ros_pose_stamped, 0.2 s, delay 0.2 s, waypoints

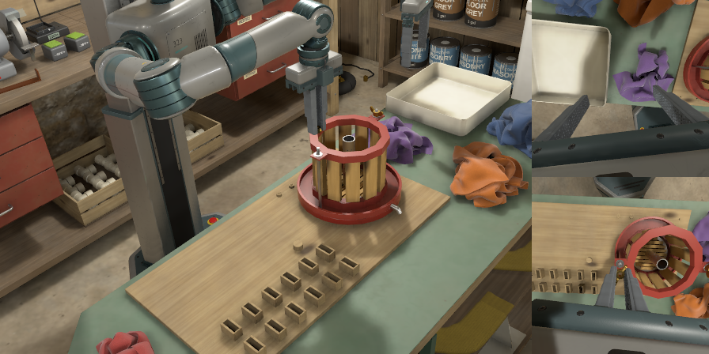R 604 -163 274, 0 0 -100, 35 94 0, 16. L 666 340 257, 0 0 -100, 0 -100 0, 128. Base. Camera 1143 -1193 967, -46 68 -58, 86 51 -9
right_pose: {position: {x: 0.6040, y: -0.1634, z: 0.2743}, orientation: {x: 0.177, y: 0.984, z: 0.001, w: 0.001}}
right_gripper: {position: 0.0157}
left_pose: {position: {x: 0.6661, y: 0.3401, z: 0.2569}, orientation: {x: 1.000, y: 0.000, z: -0.001, w: 0.000}}
left_gripper: {position: 0.1280}
base: {forward: 0.0000, left: 0.0000, turn_left: 0.000}

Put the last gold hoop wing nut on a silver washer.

right_pose: {position: {x: 0.6041, y: -0.1641, z: 0.2424}, orientation: {x: 0.176, y: 0.984, z: 0.001, w: 0.001}}
right_gripper: {position: 0.0000}
left_pose: {position: {x: 0.6662, y: 0.3401, z: 0.2568}, orientation: {x: 1.000, y: 0.000, z: -0.001, w: 0.000}}
base: {forward: -0.0004, left: -0.0004, turn_left: 0.000}
